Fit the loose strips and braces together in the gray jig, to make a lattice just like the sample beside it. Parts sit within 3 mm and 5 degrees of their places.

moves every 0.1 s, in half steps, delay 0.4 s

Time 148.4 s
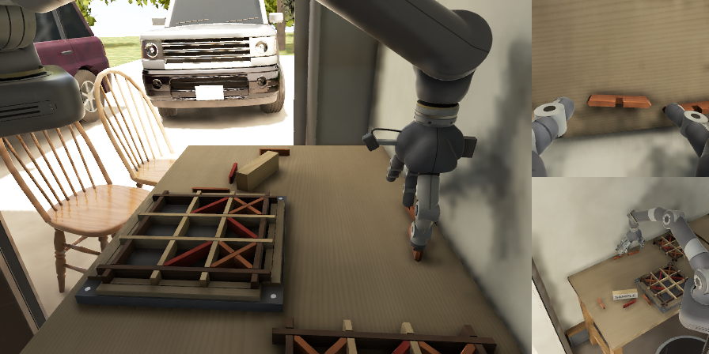C527 R564585375500600502525498597106t500434676i530625657m500564678r470624657e475473373

R508540498
R502530500
R502516500t500504500m500496500
R502508500m500495500
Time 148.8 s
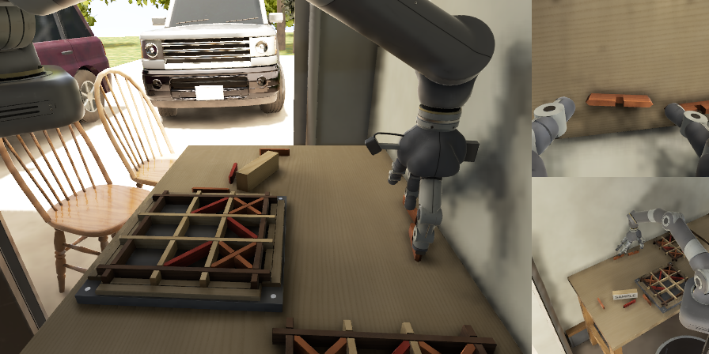C527 R566587374500600502525498597105t500435676i530625657m500563678r470624657e476478373

Rt500504500m500495500
Rt500503500m500495500
Rm500495500
Rt500502500m500495500
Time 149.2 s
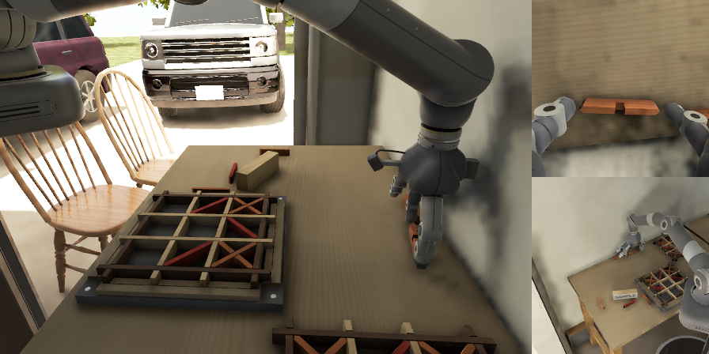C527 R567594374500600502525498597103t500436676i530625657m500562678r470624657e477484374

Rt500503500m500495500
Rt500501500i500499501m500497500r500499501
Rt500503500i500495504m500494500r500495505
Ri500493506r500493506
Rt500505500i500493506m500493500r500493506
